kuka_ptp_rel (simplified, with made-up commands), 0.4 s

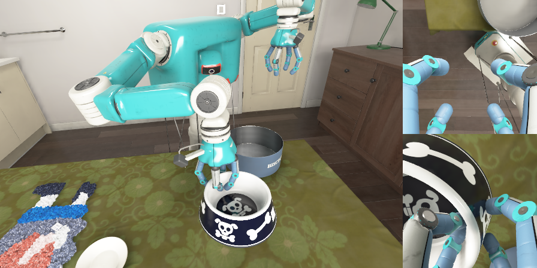R joints 41 72 -31 96 -104 93 89, 475 -457 877, 10 -2 -100, -46 89 -7, 25, tips 0 -11 119, 29 0 123, 0 28 124, -12 0 126. L joints 104 22 -67 82 -79 98 -7, 418 -28 1035, 0 0 -100, 0 -100 0, 60, tips 0 37 123, 37 0 123, 0 -37 123, -37 0 123. Torso joints 393. Camera 692 -745 1235, -58 63 -52, 76 65 -7

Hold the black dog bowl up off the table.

R: PTP_REL {A1 0.44, A2 0.50, A3 0.37, A4 0.33, A5 0.63, A6 0.72, A7 0.12}
R: GRIP(10.5)
L: PTP_REL {A1 -0.01, A2 0.03, A3 0.01, A4 0.05, A5 0.00, A6 0.00, A7 0.01}
L: GRIP(60.6)
